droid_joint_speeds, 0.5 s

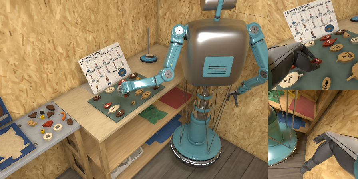R joints -31 28 -18 79 43 -19 -23, 100 -281 638, -28 3 -96, 91 34 -25, 96, tips 15 -12 123, 21 106 124, 4 106 125. L joints -39 12 108 66 79 -89 -49, -137 612 929, 33 -25 -91, -60 -80 0, 7, tips 15 -31 125, 15 -63 126, 7 -44 68. Torso joints 422. Base. Camera -1413 445 1950, 79 7 -61, 5 -100 -5

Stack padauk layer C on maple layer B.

[0.00, 0.00, 0.00, -0.01, 0.00, 0.00, 0.00, 0.00, 0.000, 0.000, 0.000, 0.000, 0.000, 0.000, 0.000, 0.000, 0.000, 0.11, -0.03, -0.14, 0.47, -0.02, -0.18, 0.19, 1.00, 0.000, 0.000, 0.000, 0.000, 0.000, 0.000, 0.000, 0.000, 0.000, 0.001, 0.000, 0.000, 0.000]
